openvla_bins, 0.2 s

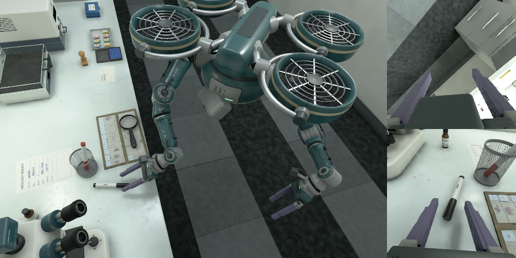R -265 201 917, -85 47 26, -27 -79 55, 51. L 305 295 908, -66 60 45, -19 45 -87, 80. Camera 918, 8 -59 -81

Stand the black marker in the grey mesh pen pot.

127 130 129 128 128 128 161 128 128 128 128 128 128 255
